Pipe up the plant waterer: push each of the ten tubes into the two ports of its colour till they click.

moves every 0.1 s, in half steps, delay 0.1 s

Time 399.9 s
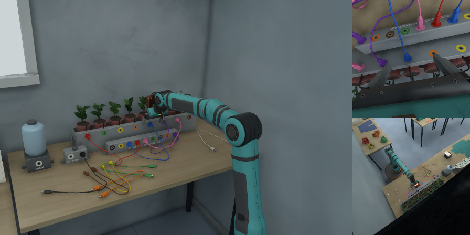C524 R475688662468581549416500446110

R464442331500468500500
R461444330500466500500
R461446327499468502500
R461446329499472501500
R460446328499478501500
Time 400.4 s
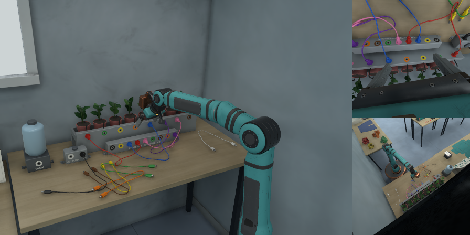C524 R468677630459581542429500429110

R461444329500482500500
R461446329500486500500
R464446329498488501500
R465448336498490501500
R466448344498490501500
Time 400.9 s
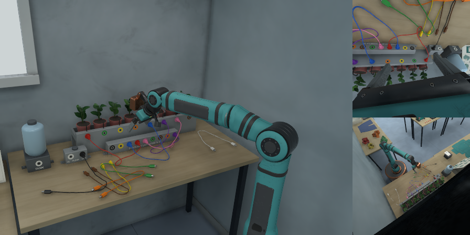C524 R461667600454581537438501422110

R471456366
R478466397498494501500
R486478433
hold
hold
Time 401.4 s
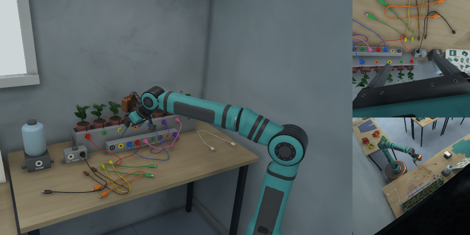C524 R455659572452581534442500419110

hold
hold
R496508491500490500460
R487522482503476500460
R470550465501450502460
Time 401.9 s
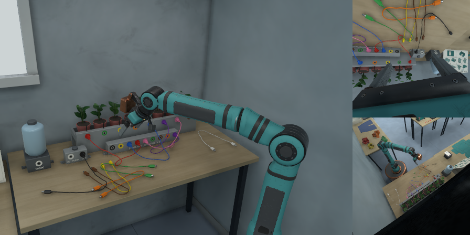C524 R454659570451581533444500417091

R456574447502426503460
R445594434500408504465
R443602429501400506500
R441608425500394506500
R443612421499390506500
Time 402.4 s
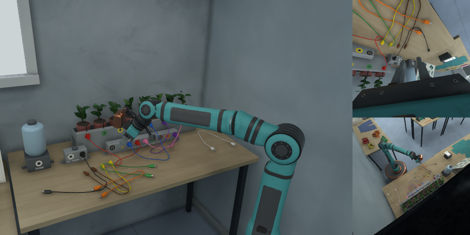C524 R445675559440580504493500400029

R442616418498384506500
R442620414495382505500
R448624420494388505500
R456624431494400504500
R470610449495424504500
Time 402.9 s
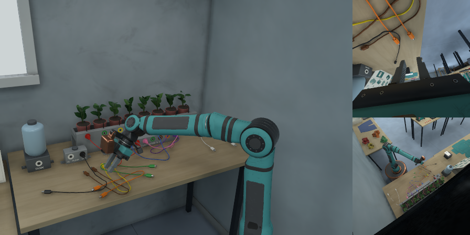C524 R433698543452578460564500423029

R485586466
R494554484498478501500
R502526493
hold
hold
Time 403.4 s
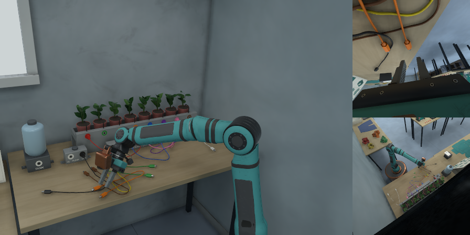C524 R430712538463577448582500443029

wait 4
R502496503
hold
hold
hold
R502500499
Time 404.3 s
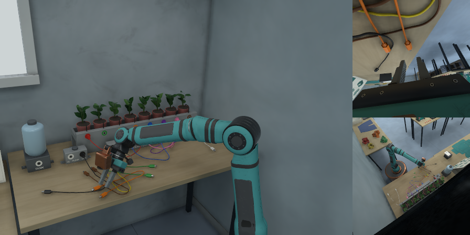C524 R430713539463577448582500443029

R503510500
R503524500498500501500
R504544502
R504560502
R506560501
R504550499
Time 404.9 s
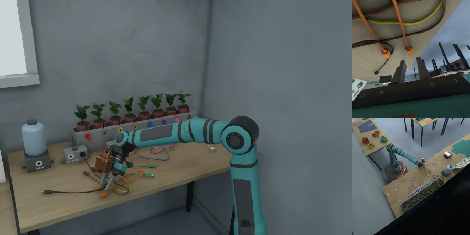C524 R430718539463576447582500443029

R503528500
hold
hold
hold
hold
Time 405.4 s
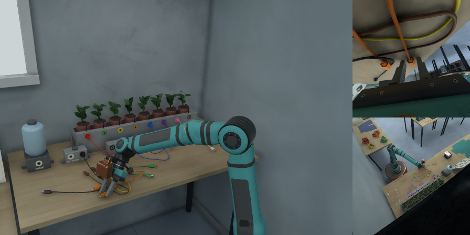C524 R431725539463576447582500443029

R503496500500500500471
hold
hold
hold
R502488499
R502472499
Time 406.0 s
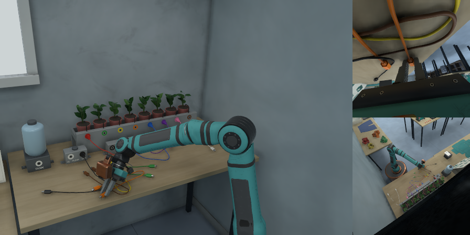C524 R431725539463576447582500443016

R502440503500506500500
R505400511498514501500
R508362526498530501500
R512336543498550504500
R516326562497570505500
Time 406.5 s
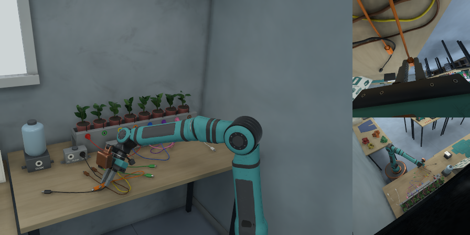C524 R431710541459576450576499436016

R518322576497584506500
R521322584496592507500
R522320587499594509500
R522318585500594509500
R523316580501588509500
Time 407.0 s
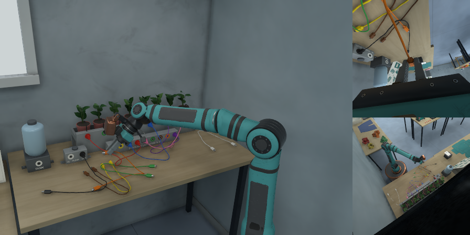C524 R434676556435573479530499405016

R520312569502582511500
R518310554503574510500
R514306544504568512500
R511304535503562512500
R510304531504560511500
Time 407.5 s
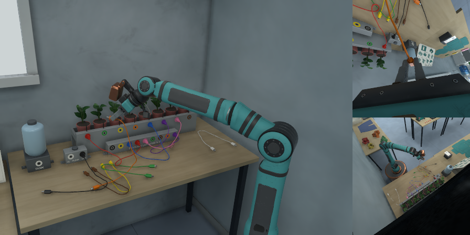C524 R438639568430569516478500403016

R510304530505558511500
R513304529506558511500
R513304529507556510500
R514306529508556510500
R514306529510558508500
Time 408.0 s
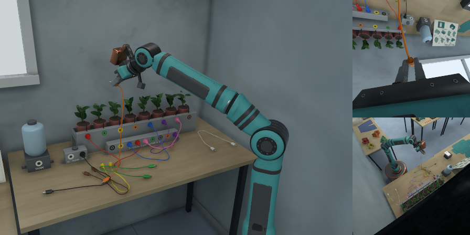C524 R440601574437564544442499418016

R520312533509556506500
R530322543508554506500
R551348560509548505500
R581392591506536505500
R605444614504524501500
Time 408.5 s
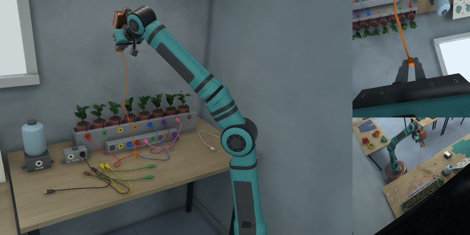C524 R445566582454559567417500444016

R620500631
R618548630499506497500
R602592618497502498500
R586626603495502497500
R570650591493500496500
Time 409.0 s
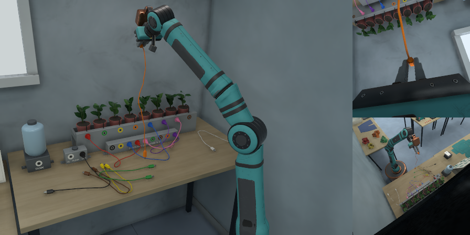C524 R465570607460559570413500450016

R562664581491500495500
R555670577491500495500
R554672575491500495500
R555670573491500495500
R555668573492500493500
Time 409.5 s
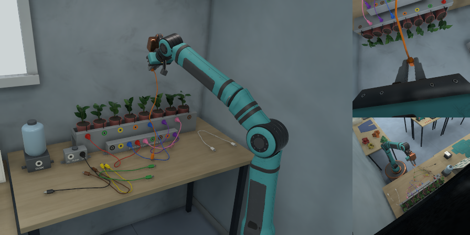C524 R477603623461563567413500450016

R555666573491500495500
R552666574491500495500
R555666573491500495500
R555666573491500495500
R555666573491500495500
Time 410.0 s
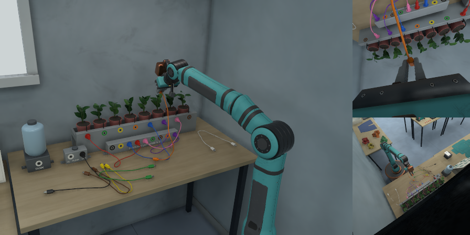C524 R487636638463568563413500450016

R555666573491500495500
R555666573492502493500
R555666573492502493500
R552666574492502493500
R550666570491500495500
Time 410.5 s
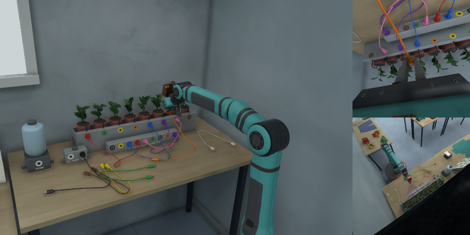C524 R497669653466573559413500450016

R544672564493500496500
R534672554495500497500
R521668540497500498500
R512650528
R503616515
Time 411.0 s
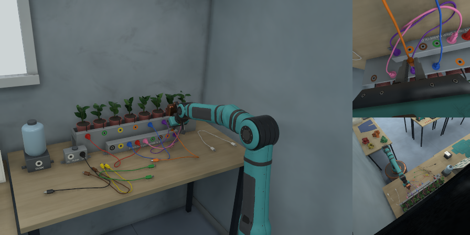C524 R504703665468576556413500450016

R500578507
hold
R501514498
hold
hold
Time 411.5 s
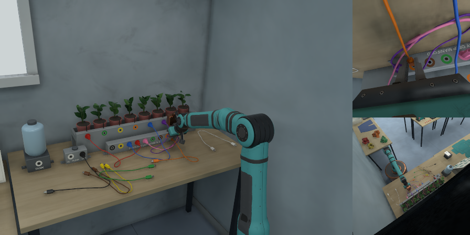C524 R505716667468576556413500450016

hold
hold
hold
R499498497
R498498496
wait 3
R495498504
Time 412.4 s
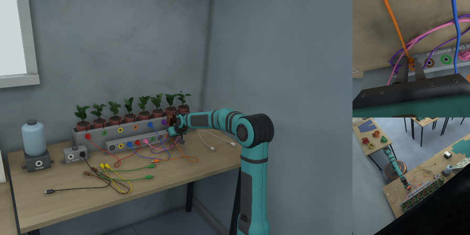C524 R504717667468576556413500450016

R491498511
R488498516
R489498519
R487496523502500501500
R485496526503500502500
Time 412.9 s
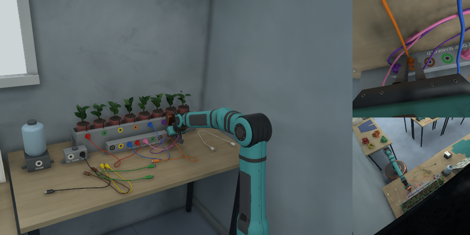C524 R503717669468577556413500450016

R484496528505500503500
R483496529507500504500
R485496526509500505500
hold
R495496509503500502500
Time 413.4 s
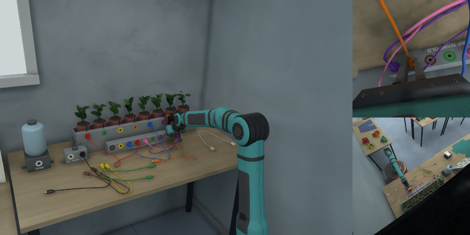C524 R501717672468576556413500450016

R501496498500500500500
R502496497
hold
hold
hold
R501496498501500498513
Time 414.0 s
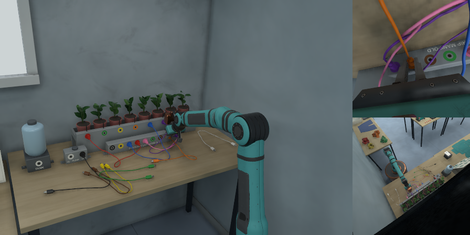C524 R501717672468576556413500450016

hold
hold
R499498497500500500500
R501490494
R504476489
R512448475500498500500
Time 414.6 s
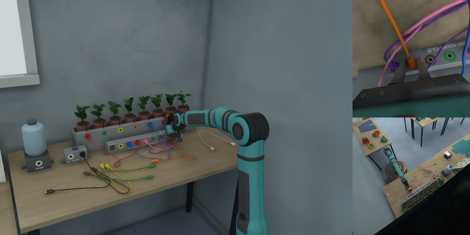C524 R501717672468577556413500450029

R518414457500492500500
R523398437500476500500
R521402420500456500500
R517416409500438500500
R511432402500424500500
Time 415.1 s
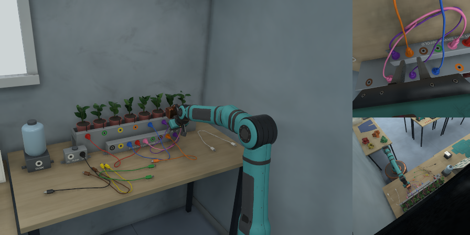C524 R504702664463577553419500442029

R507446396500410500500
R507456388499400501500
R508460378498388501500
R507460370498378501500
R500462370498372501500
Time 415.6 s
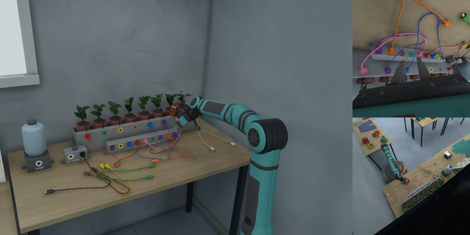C524 R506692644441577523465501406029

R486468380498370500500
R456480407496376500500
R431492435496388501500
R426504463496412501500
R438506481497438501500
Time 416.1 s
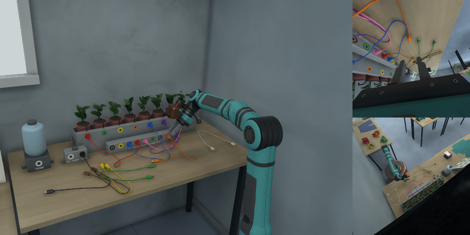C524 R502687622443577472546501411029

R462504491
R481500495
hold
hold
hold
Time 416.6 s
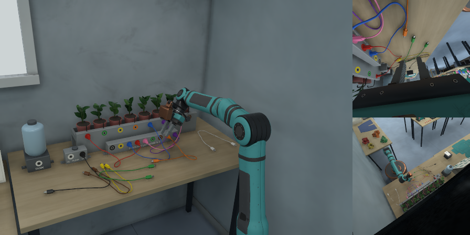C524 R494688620453577457568500426029

hold
hold
R496508496500506500500
R488524492500516500500
R475550486500532500500
R467576480500548500500
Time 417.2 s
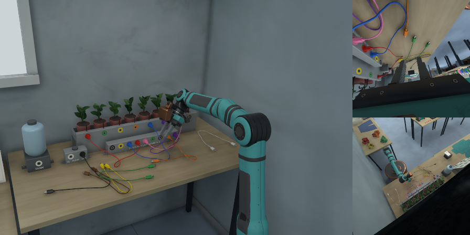C524 R493690620451577458565500424029

R460598476500558500500
R462612478500560500500
R471616483500546500500
R483610490500530500500
R493598495
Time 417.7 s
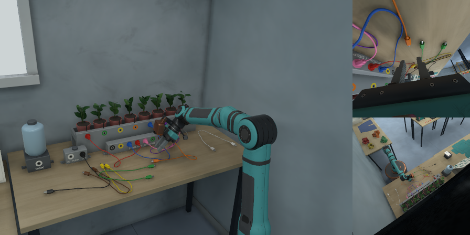C524 R485710616440577477535499406029

R499580497
R501560498503502499500
R503540499
R503520499
hold
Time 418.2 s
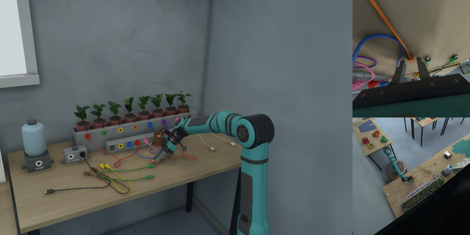C524 R485724616439577480531500405029

hold
hold
hold
R499498497500500500471
hold
hold
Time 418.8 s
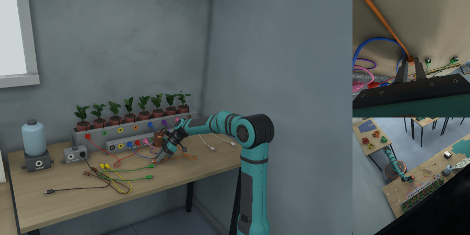C524 R485725616439577480531500405017

R501498498
R504492499
R512480502
R527456509
R543426516500504500500
R539402534500520500500
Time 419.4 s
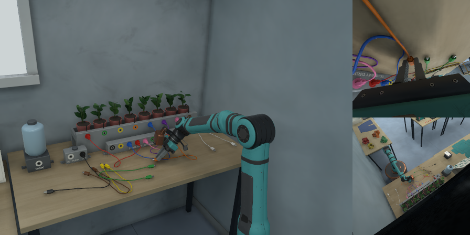C524 R487721617439577480531500405016

R518388554500546500500
R481398570500574500500
R443420579502594500500
R420446577502602500500
R414462570502598500500
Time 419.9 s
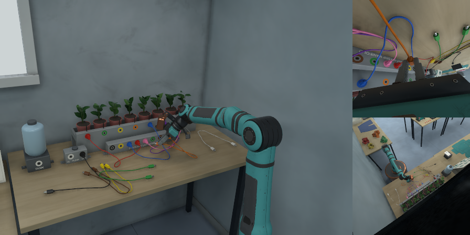C524 R486703628437578504493499400016

R418470563502590502500
R425472557502584501500
R428476557503578501500
R430478556503574501500
R430484560503568500500
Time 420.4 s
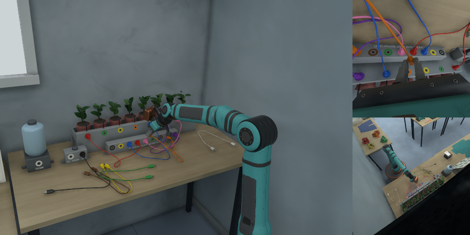C524 R471698641451578539438499422016

R427494572503562500500
R429508579503550500500
R443516572502534501500
R461516553
R482508529
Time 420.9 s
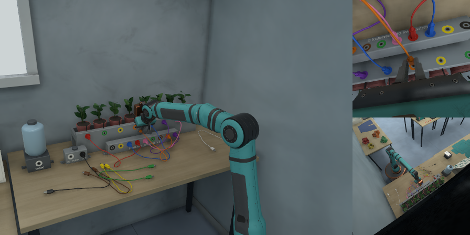C524 R458699655468578554414500449016

R493502512
hold
hold
hold
R497498505
R496496511
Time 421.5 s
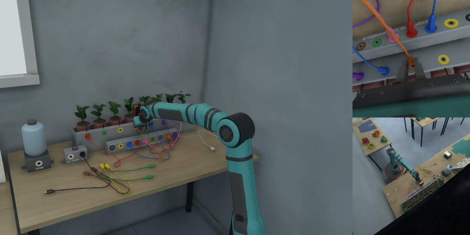C524 R456700658468577555413499450016

R492498518
R491498520
R487498523502500501500
R486498524505500503500
R484496528507500504500
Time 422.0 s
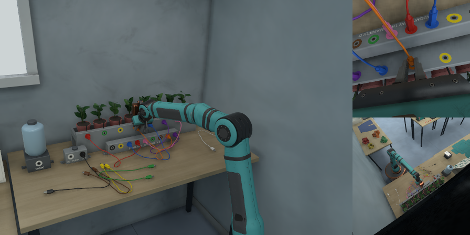C524 R455700661468577555413499450016

R485498530509500505500
R487498527509500505500
hold
R495498509503500502500
R500498500500500500500
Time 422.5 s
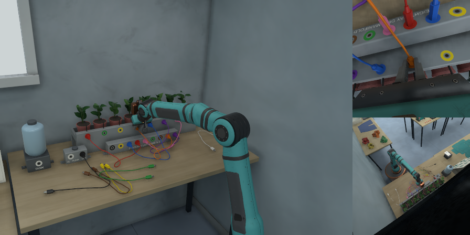C524 R453700663468577556413500450016

R502496497498500499500
hold
hold
R501498498
hold
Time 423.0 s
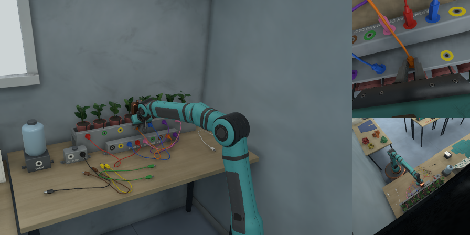C524 R453700663468577555413500450016

hold
R501498498500500500540
R501498498500500500540
R501498498500500500540
R501496498502500501540
R501496498502500501540
R501496498500500500525
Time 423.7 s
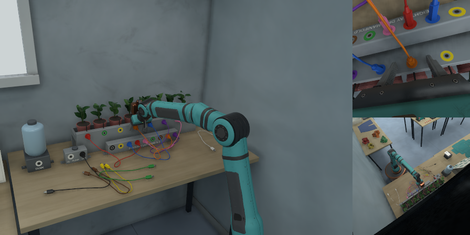C524 R453700663468577555413500450085

hold
hold
R505492496
R510480487
R515460465500498500500
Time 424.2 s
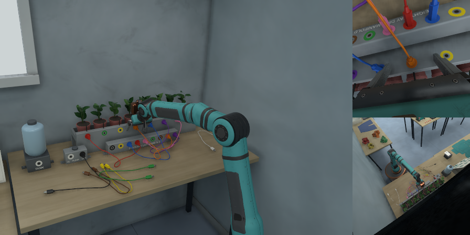C524 R453700663468577555413500450110

R517440434500496500500
R512432399500490500500
R501434367500486500500
R488446346498480499500
R477460334497478498500
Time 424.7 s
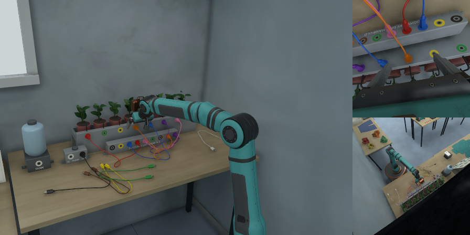C524 R455690650466577554415500447110

R470466331497476498500
R467472329497474498500
R466472329497474498500
R465472327497474497500
R467472328497474497500
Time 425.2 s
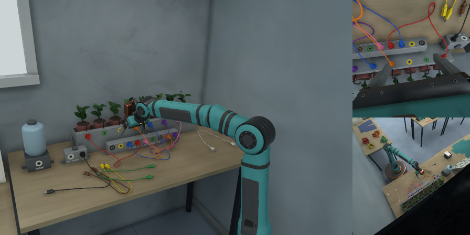C524 R450683617459578547425500434110

R467472327497474497500
R468472332496474499500
R469474340496476498500
R474478364496480498500
R481484397496484498500
